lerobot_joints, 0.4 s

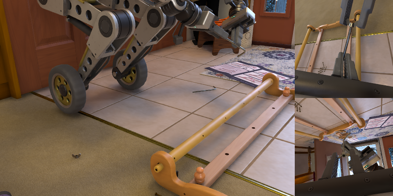R joints 54 19 -101 77 36 -4 18, 456 89 347, 33 79 -52, -94 33 -9, 28. L joints 33 44 -67 74 -61 28 -123, 479 159 311, 37 -71 -61, -85 1 -53, 5. Torso joints 16. Camera 962 -801 535, -64 67 -38, 73 68 -3
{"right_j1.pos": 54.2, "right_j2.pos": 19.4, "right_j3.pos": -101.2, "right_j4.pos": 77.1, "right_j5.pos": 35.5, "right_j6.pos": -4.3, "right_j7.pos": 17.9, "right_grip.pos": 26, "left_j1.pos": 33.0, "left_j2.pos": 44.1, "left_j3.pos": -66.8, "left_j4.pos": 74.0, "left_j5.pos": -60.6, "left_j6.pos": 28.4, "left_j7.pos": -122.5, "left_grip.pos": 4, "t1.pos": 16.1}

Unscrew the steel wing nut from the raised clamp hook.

{"right_j1.pos": 56.2, "right_j2.pos": 19.1, "right_j3.pos": -104.3, "right_j4.pos": 77.5, "right_j5.pos": 9.8, "right_j6.pos": -4.0, "right_j7.pos": -5.7, "right_grip.pos": 23, "left_j1.pos": 39.6, "left_j2.pos": 43.7, "left_j3.pos": -73.3, "left_j4.pos": 71.6, "left_j5.pos": -61.0, "left_j6.pos": 33.4, "left_j7.pos": -117.8, "left_grip.pos": 0, "t1.pos": 16.1}
